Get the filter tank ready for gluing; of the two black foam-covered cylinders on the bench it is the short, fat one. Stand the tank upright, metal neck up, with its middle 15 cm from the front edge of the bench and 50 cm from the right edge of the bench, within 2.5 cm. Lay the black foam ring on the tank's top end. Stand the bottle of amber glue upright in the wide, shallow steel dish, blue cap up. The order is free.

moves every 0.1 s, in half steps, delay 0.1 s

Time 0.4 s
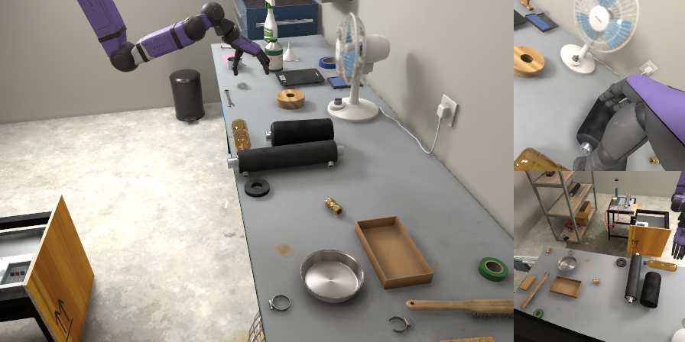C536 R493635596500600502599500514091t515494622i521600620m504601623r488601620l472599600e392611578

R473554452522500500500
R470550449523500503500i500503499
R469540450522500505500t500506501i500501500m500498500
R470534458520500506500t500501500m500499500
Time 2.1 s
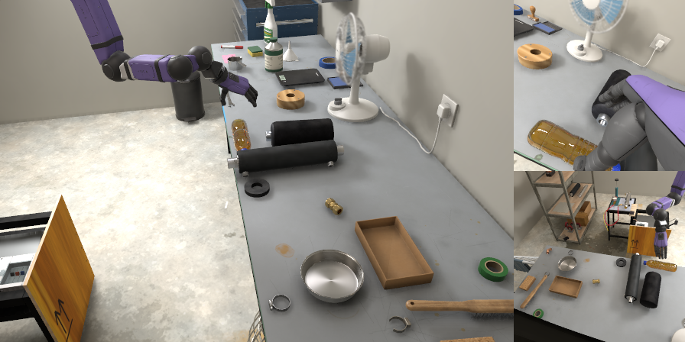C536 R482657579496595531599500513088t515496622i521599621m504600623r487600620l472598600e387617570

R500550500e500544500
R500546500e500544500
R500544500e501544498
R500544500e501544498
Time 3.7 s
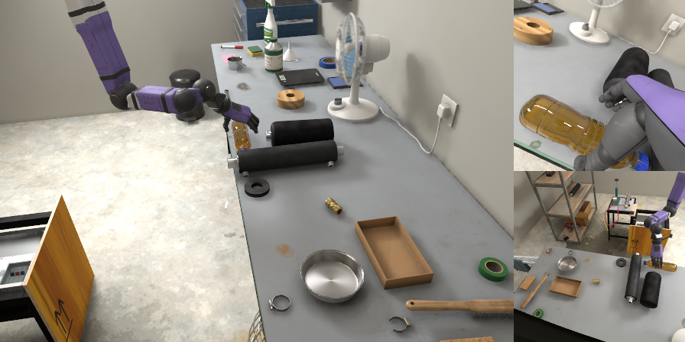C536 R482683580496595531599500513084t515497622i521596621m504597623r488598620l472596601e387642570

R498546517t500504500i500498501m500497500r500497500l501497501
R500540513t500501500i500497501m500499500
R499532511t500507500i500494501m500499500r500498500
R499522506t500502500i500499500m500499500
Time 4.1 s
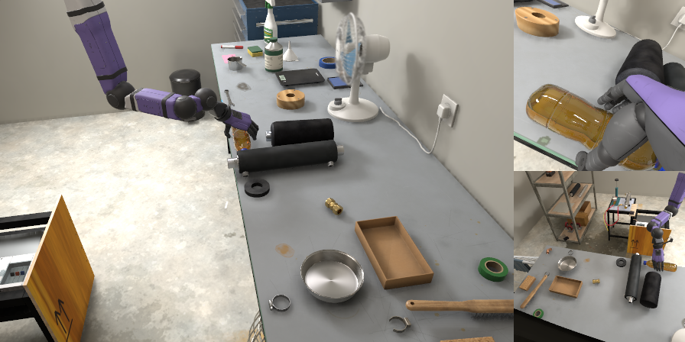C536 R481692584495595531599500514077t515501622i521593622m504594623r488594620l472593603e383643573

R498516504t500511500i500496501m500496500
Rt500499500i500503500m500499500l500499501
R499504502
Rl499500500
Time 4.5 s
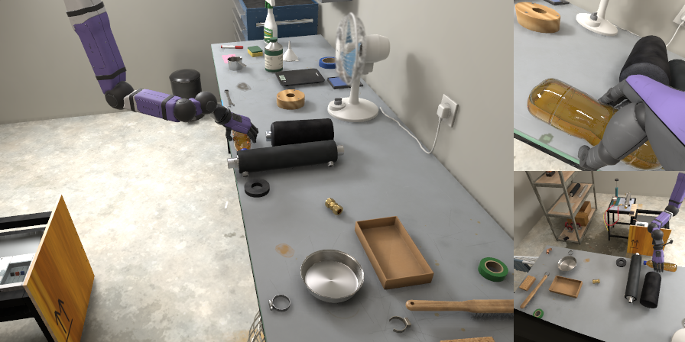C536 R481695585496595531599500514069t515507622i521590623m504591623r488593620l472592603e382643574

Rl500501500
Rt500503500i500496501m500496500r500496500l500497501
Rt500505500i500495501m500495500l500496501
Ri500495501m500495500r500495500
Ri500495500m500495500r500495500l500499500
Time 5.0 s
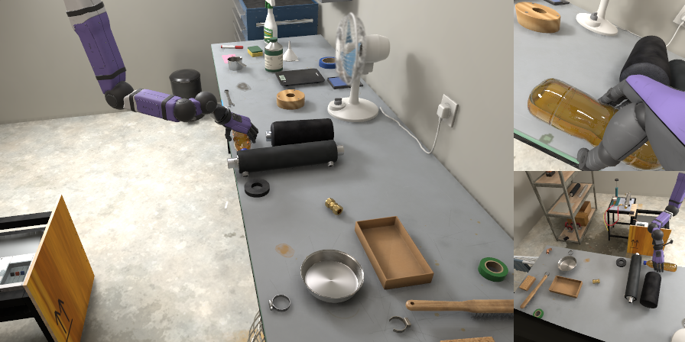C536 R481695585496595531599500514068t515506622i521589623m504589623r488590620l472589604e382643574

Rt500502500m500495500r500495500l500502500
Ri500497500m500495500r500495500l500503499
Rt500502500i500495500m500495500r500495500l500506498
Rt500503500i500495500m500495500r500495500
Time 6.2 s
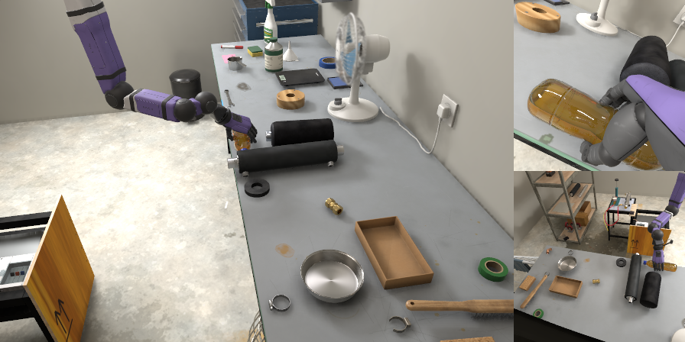C536 R481695585496595531599500514050t515514622i521579623m504580623r487580619l472594602e382643574

Rl500501500
hold
hold
hold
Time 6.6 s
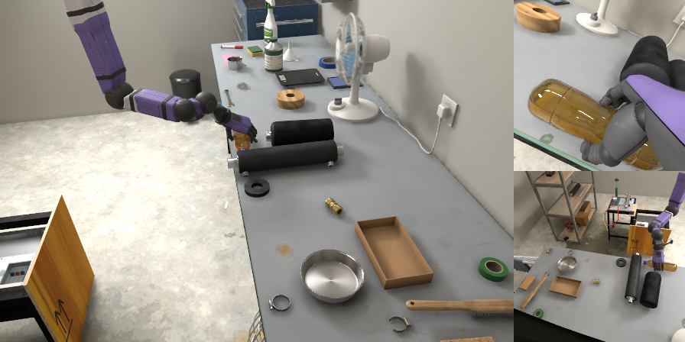C536 R481695585496595531599500514050t515514622i521579623m504580623r487579619l472597601e382643574

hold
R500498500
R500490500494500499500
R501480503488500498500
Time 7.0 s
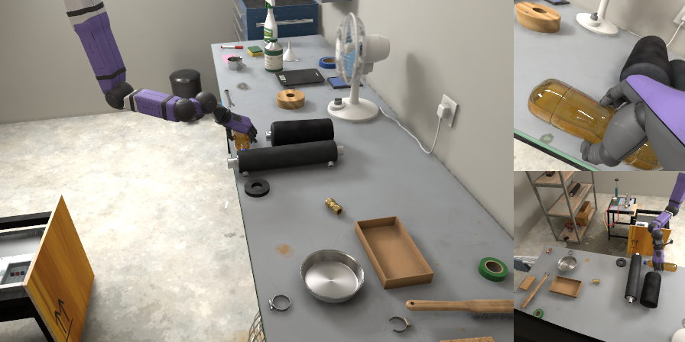C536 R481695585496595531599500514050t515514622i521579623m503580623r487579619l472596601e382643574

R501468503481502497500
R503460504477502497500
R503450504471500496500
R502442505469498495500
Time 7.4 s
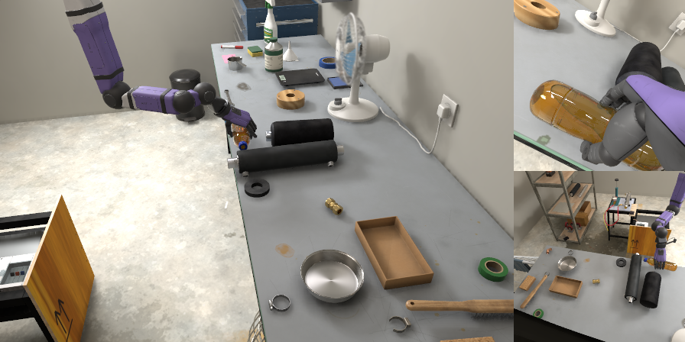C536 R481691585497598521599500513049t515515622i521578623m503580623r487579619l472596601e379644576

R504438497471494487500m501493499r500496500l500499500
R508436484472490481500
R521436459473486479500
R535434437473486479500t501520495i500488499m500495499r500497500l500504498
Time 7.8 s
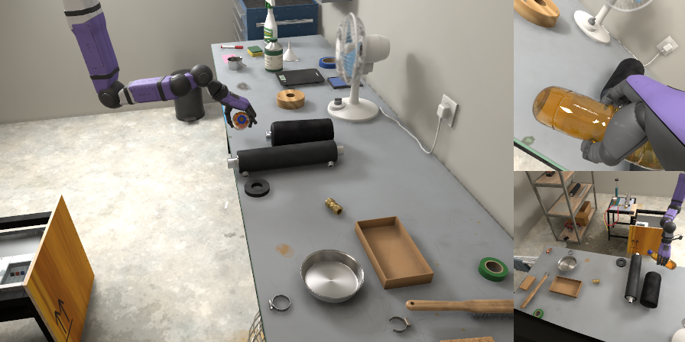C536 R482678583505600497598496518047t515516622i520578623m504577623r487576619l472596601e374644578

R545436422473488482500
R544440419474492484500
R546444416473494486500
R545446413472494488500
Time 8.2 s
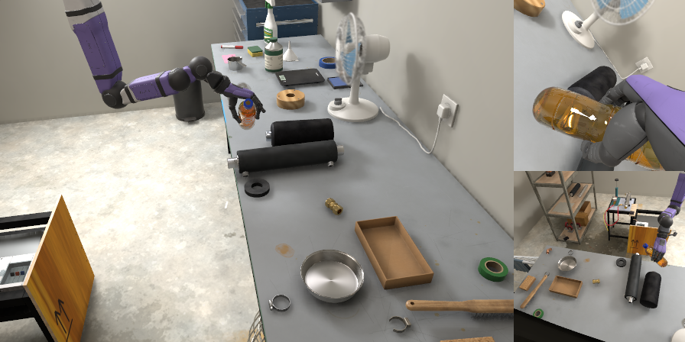C536 R491666568519596480595487528047t515516622i521578623m504577623r487575620l472599600e379644576

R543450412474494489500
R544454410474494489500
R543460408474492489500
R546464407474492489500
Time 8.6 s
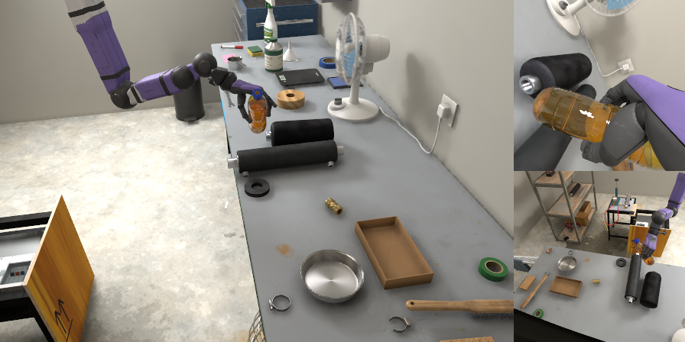C536 R500655549528589463593485535047t516516622i521578623m504577623r487575620l472599599e388642572

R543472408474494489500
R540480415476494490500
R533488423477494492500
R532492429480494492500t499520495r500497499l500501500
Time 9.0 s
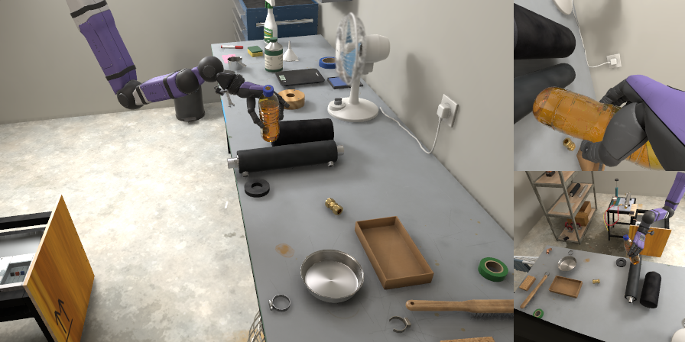C536 R509650531536579451590485541047t516516622i521578623m504577623r487575620l472599599e396640566

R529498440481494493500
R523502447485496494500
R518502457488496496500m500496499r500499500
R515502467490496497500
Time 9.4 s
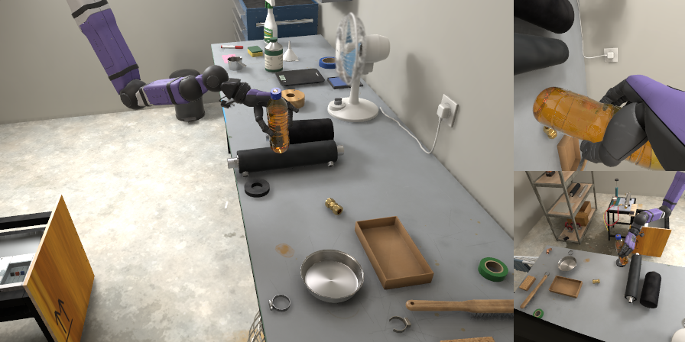C536 R516649516542569441587487548047t516516622i521578623m504577623r487574619l472601599e400637561

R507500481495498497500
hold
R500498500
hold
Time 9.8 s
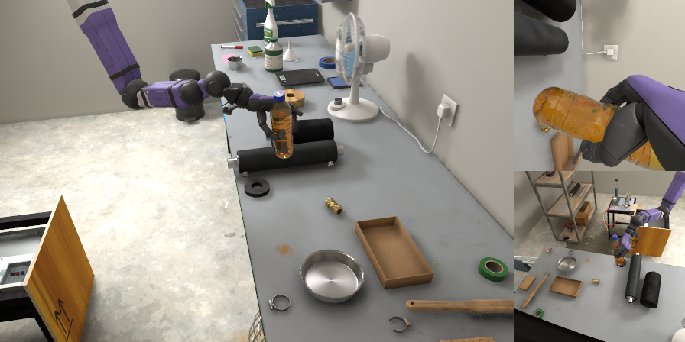C536 R518649511545566439586488550047t516516622i521578623m504577623r487574619l472601599e401636559

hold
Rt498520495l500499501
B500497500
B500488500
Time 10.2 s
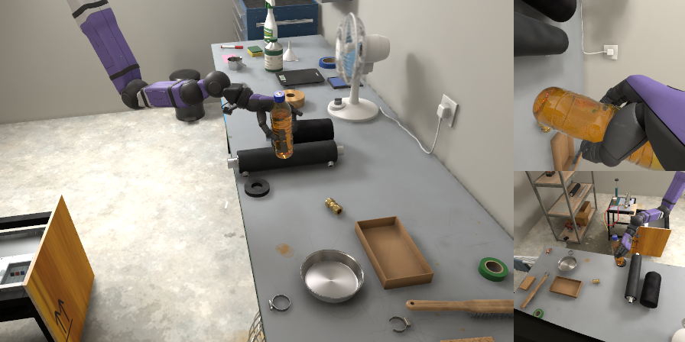C536 R518649511545566439586488550047t516516622i521578623m504577623r487574619l472600599e401636559

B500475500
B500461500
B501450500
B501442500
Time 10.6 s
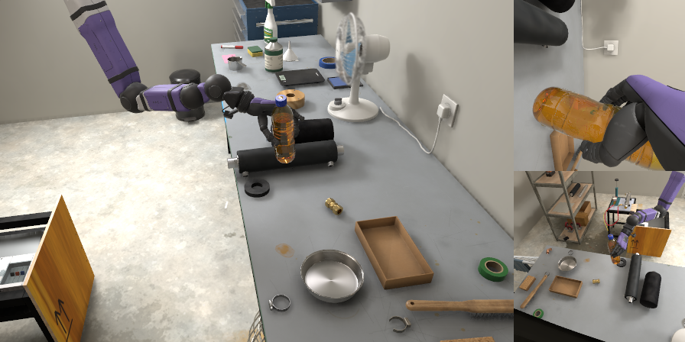C536 R519649502544566439586488550047t516516622i521578623m504577623r487574619l472600599e403636550

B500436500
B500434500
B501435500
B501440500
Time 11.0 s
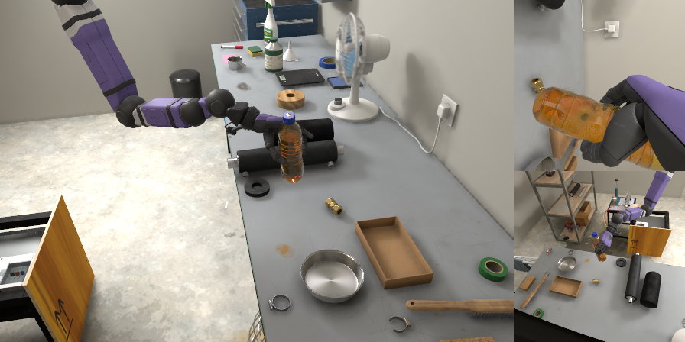C536 R523649476544566439586488550047t516516622i521578623m504577623r487574619l472600599e407636525

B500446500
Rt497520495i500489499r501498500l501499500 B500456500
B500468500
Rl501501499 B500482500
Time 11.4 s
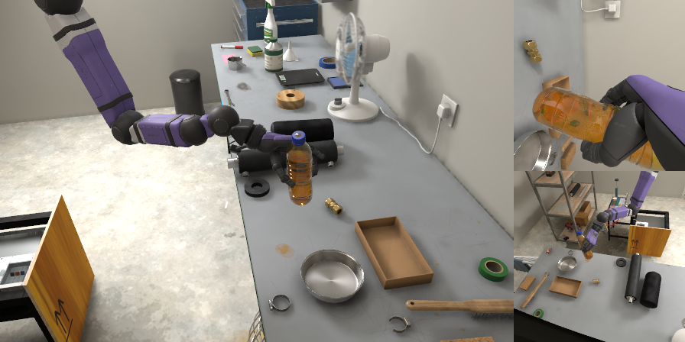C536 R526649453544566439586488550047t515516622i521578623m504577623r487574619l472599600e410636502

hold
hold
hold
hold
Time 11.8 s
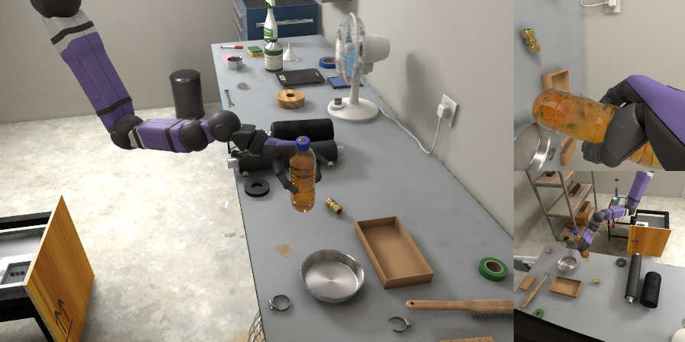C536 R527649449545566439586488550047t514515622i521578623m504577623r488575619l473600599e411636497

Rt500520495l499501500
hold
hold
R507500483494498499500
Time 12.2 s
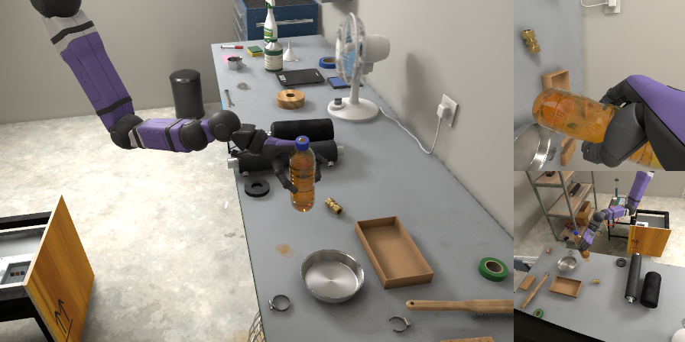C536 R527649449544566439586488550047t514515622i521578623m504577623r488575619l472602598e411636498

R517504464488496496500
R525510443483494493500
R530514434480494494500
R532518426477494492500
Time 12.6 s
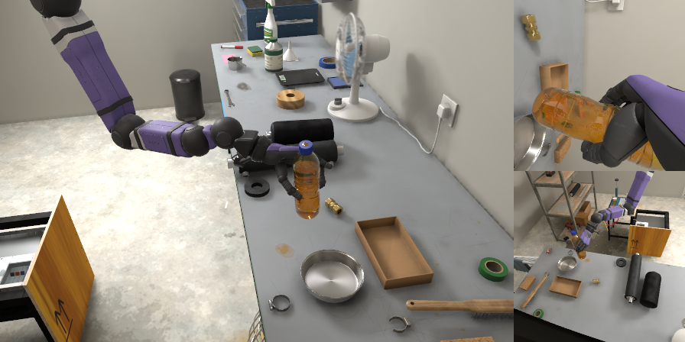C536 R529650444547562437585489552047t515515622i521578623m504577623r488575619l472602598e413635495

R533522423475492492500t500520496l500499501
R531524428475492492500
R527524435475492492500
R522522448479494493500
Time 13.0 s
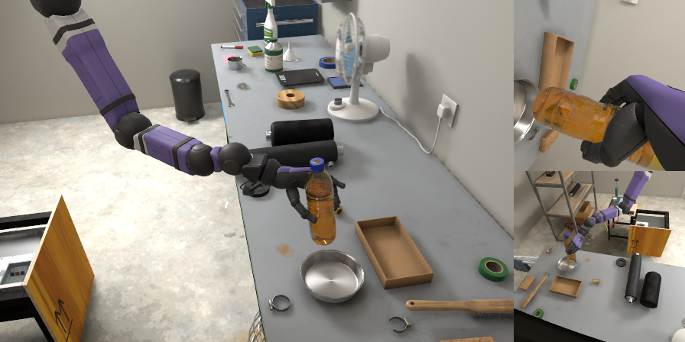C536 R537655427554546429581495558047t516515622i521578623m504577623r488574619l472601599e419630487

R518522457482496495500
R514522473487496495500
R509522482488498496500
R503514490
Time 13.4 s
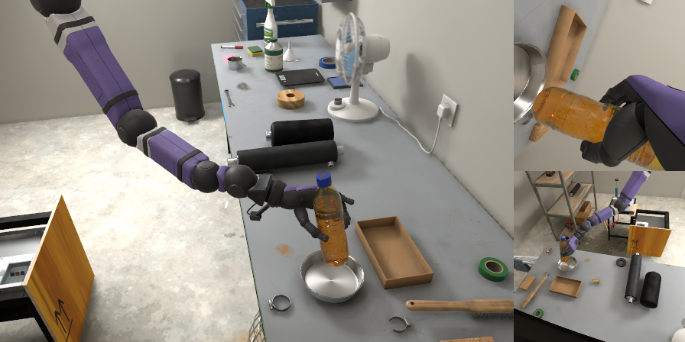C536 R541660418558534426579499562047t516515622i521578623m504577623r488574619l472601599e423624481

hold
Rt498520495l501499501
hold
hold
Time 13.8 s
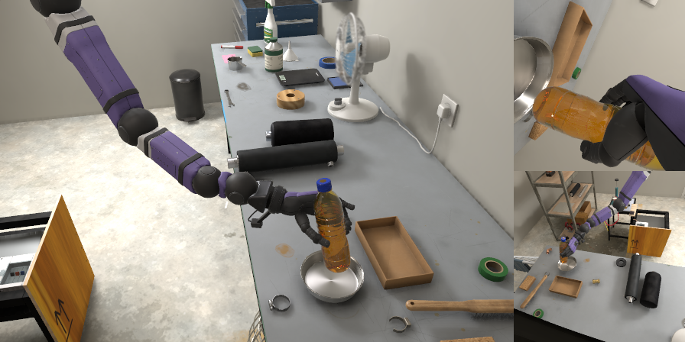C536 R541661416559531425579501562047t516515622i521578623m504577623r488574619l472601599e424623480

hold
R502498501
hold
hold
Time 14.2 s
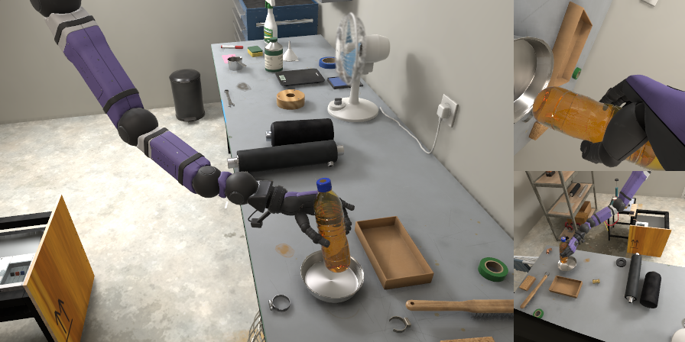C536 R541662417559531425579501562047t516516622i521578623m504577623r488574619l472600599e424623480

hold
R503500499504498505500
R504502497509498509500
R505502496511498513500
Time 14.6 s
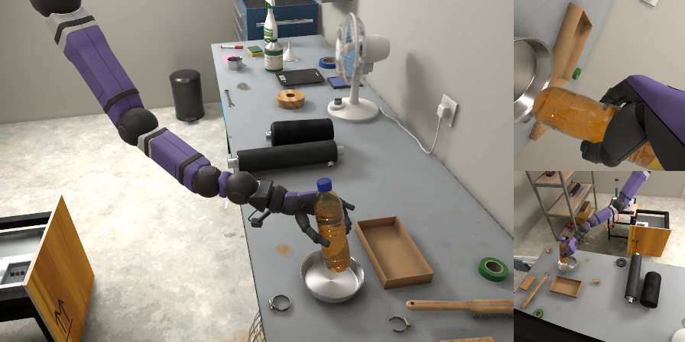C536 R542662417559533426578501562047t516516622i521578623m504577623r488574619l472600599e425623479

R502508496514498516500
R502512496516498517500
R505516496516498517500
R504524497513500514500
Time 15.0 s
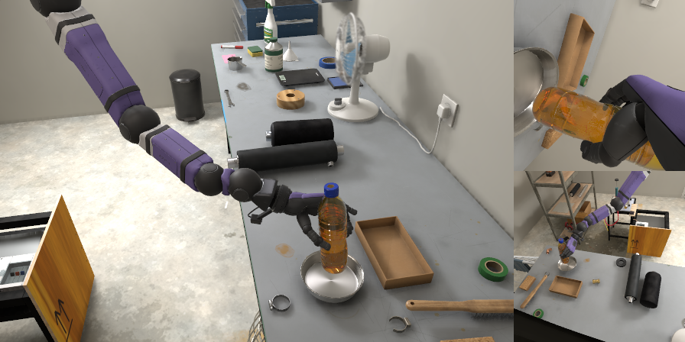C536 R542664416556545430577503563047t516516622i521578623m504577623r488574619l472600599e428619476

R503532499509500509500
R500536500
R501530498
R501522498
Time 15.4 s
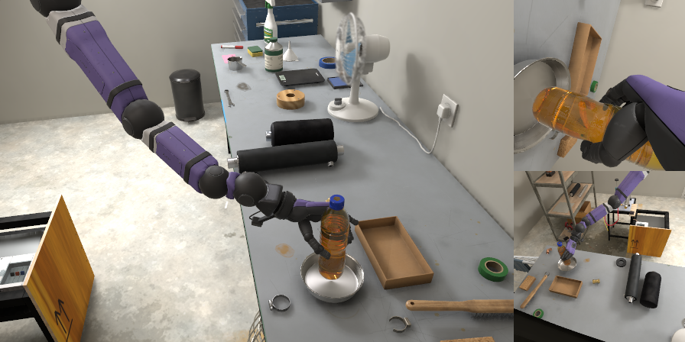C536 R542671416552554434577504564047t516516622i521578623m504577623r488574619l472600599e431614472

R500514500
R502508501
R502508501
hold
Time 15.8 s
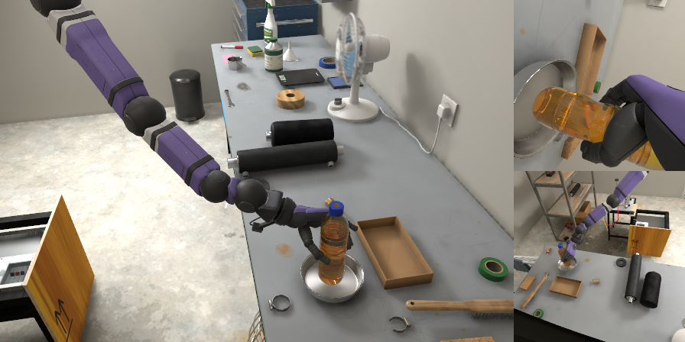C536 R542674416552553434577504564047t516516622i521578623m504577623r488574619l472600599e433612471

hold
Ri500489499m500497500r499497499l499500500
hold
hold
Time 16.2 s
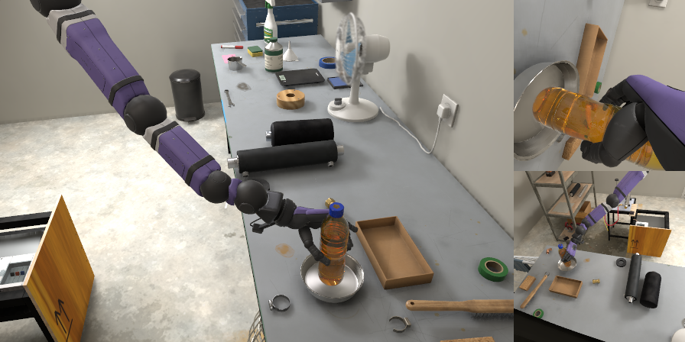C536 R542675416552553434577504564047t516516622i521578623m504577623r488574619l472600599e434611470

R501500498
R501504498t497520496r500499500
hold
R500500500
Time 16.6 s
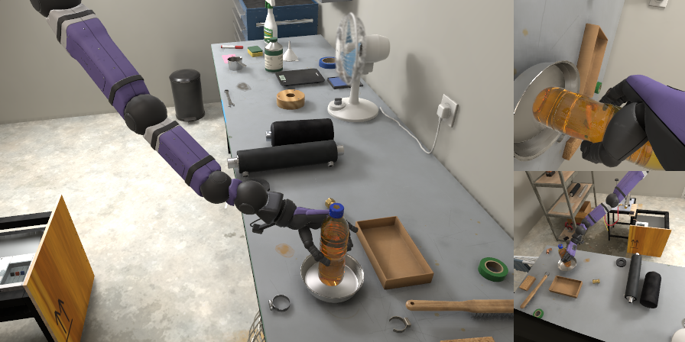C536 R542676416552553434577504564047t516516622i522578623m504577623r487574619l471600599e434610470

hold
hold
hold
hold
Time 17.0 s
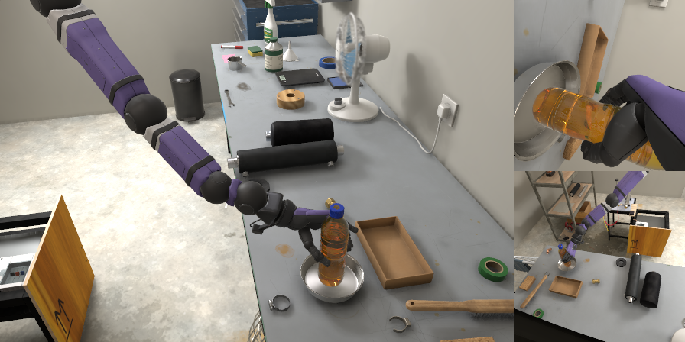C536 R542676416552553434577504564047t515516622i522578623m504577623r487574619l471600599e434610470

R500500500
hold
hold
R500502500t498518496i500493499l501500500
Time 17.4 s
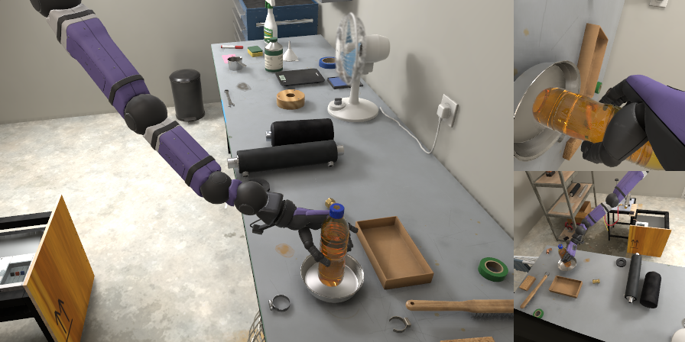C536 R542676416552553434577504564047t515516622i522578623m504577623r487574619l471600599e434610470

Rt498503502i500510498m500505499r500502500
Rt501477502i500534491m500524497r500513500l500502498
Rt503456491i501546481m500541489r499538493l499511492
Rt501452482i500539479m500545483r500551483l497518485
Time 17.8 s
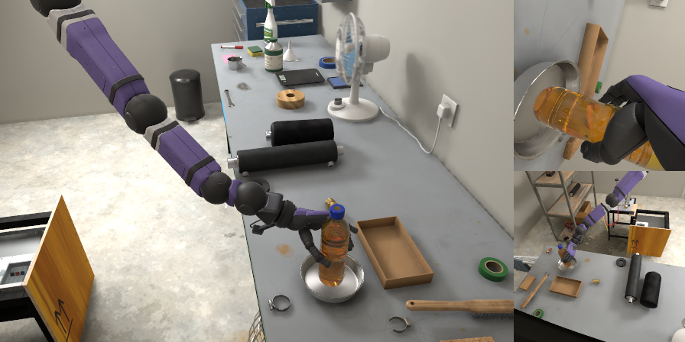C536 R542676416552553434577504564060t514512624i522590621m504584622r487578619l472601599e434610470

Rt499470483r501537485l498518483
Rt498487488i499509492r501518489
Rm500507495r501509493
Rt500498497r500506495l499504495
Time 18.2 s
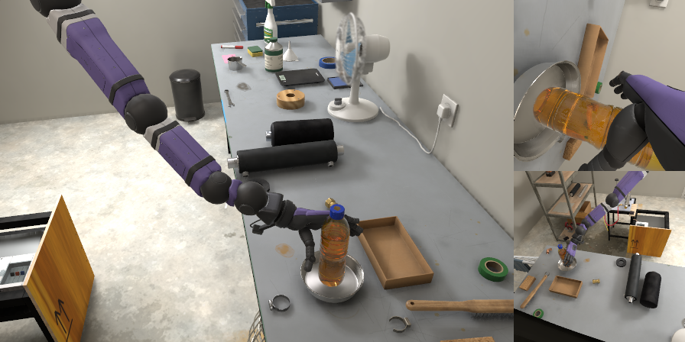C536 R542676416552553434577504564093t515465608i522629600m504628606r487626604l469620582e434610470

R495496504t500508505i500492508m500491508r500492507l501496505
R487488516t500510509i500488510m500487510r500488510l501496505
R480480530502498501500t500510509i500491508m500491507r500492507
R476474546503496504500i500498501m500499500r500496503l502495505
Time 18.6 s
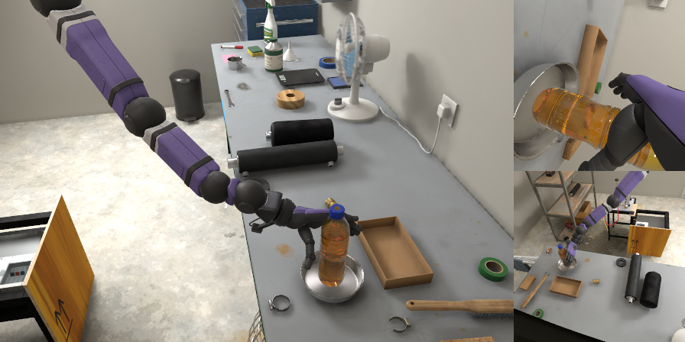C536 R542676416552554434577504564093t515467608i521626603m504627609r488626605l469620582e431614472

R481472562503492506500t501500500i500497502m500499501
R491480583508486511500t500502501i500499501m500500501l501497503
R504486597510482512500t500506502i500496502m500498501
R512490603510480512500t500499500i500499501m500498501
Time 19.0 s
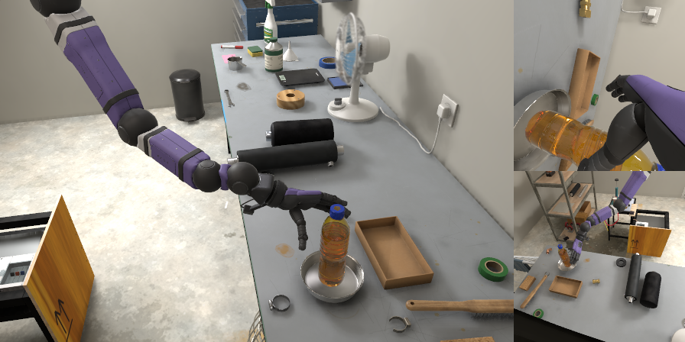C536 R537671430553558439573505569093t515474614i521619609m504621613r488620610l471614588e424624481

R514496611511480514500t500501500m500499500
R515496609511480514500t500504502i500498501m500498501
R514496608509480514500t500499499i500500501m500500501
R511496609509480514500t500501500i500499501
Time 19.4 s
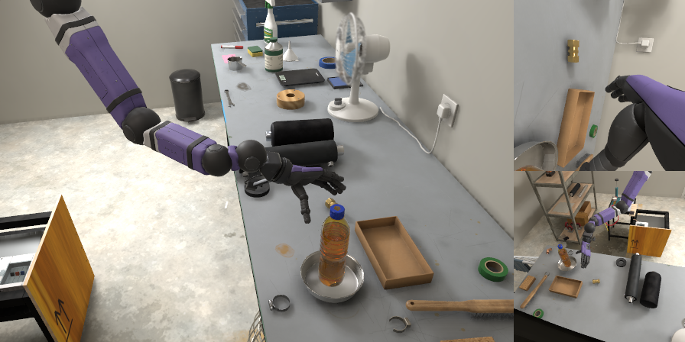C536 R540669453555567451562507578093t515477616i521617610m504619614r488620610l471614588e425626486

R510498611506482514500t500497499i500501500
R511494609505482512500
R505496611507482513500t500498499
R504496610505482512500
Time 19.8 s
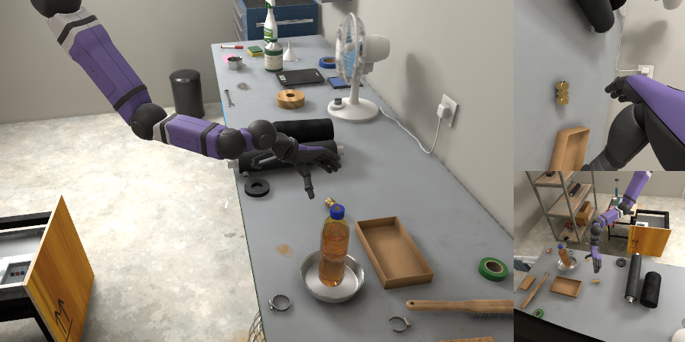C536 R542669476554575461550508586093t515476616i521617611m504619615r488620610l471614588e429626492

R504496610505482512500
R498496612503482511500
R497496609503482511500
R494498612504482509500
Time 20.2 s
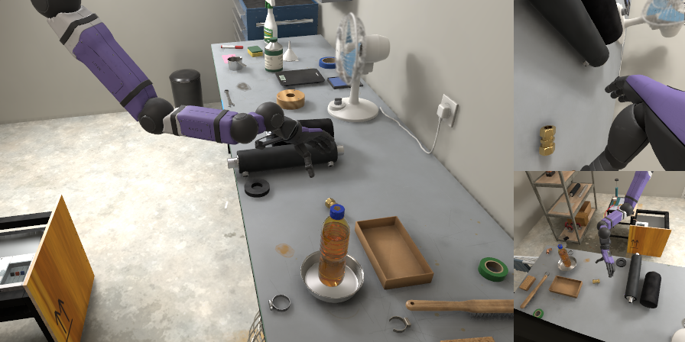C536 R543668499552580471538509592093t515476615i521617611m504619615r488620610l471614588e433625498

R494496612504484509500
R489498612503484508500
R490498610503484508500
R486500610501482507500
